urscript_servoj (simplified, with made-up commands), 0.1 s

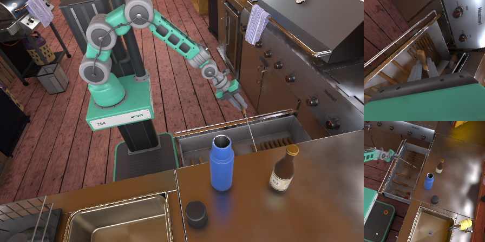R joints -87 32 26 87 14 -1 -73, 168 615 782, 26 55 -80, 32 73 61, 19. Torso joints 499. Camera 904 281 1523, -70 3 -71, 17 98 -13
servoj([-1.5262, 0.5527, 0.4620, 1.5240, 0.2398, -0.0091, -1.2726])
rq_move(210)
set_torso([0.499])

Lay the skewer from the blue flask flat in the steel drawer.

servoj([-1.5264, 0.5724, 0.4624, 1.5160, 0.2403, -0.0211, -1.2692])
rq_move(253)
set_torso([0.494])
